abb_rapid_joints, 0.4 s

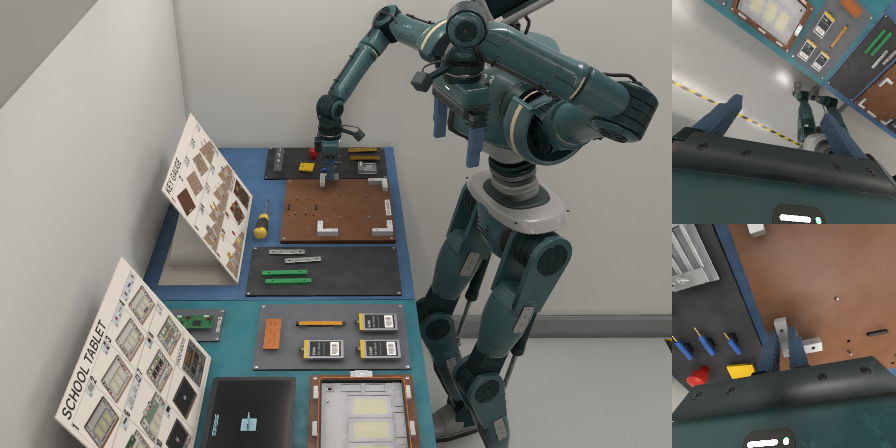R joints 69 88 -108 111 73 -55 -131, 296 -438 39, 0 0 -100, 35 94 0, 13. L joints 159 61 -126 93 -58 115 -151, 360 379 521, 0 0 -100, 0 -100 0, 110. Torso joints 472. Base. Camera 960 1428 1109, -29 -80 -53, -94 34 0
T_ROB_R: MoveAbsJ [69.0,87.9,-107.9,111.3,72.8,-54.6,-130.5], vmax, fine, tool0;
T_ROB_R: g_MoveTo 12.8;
T_ROB_L: MoveAbsJ [159.5,61.3,-126.2,93.4,-58.2,115.4,-150.9], vmax, fine, tool0;
T_ROB_L: g_MoveTo 110.0;
Set_torso [472.5];
Set_base [0.0,0.0,0.0];

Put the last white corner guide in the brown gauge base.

T_ROB_R: MoveAbsJ [68.0,86.2,-108.4,109.3,72.7,-53.0,-130.9], vmax, fine, tool0;
T_ROB_R: g_MoveTo 0.0;
Set_base [-0.1,0.0,0.0];
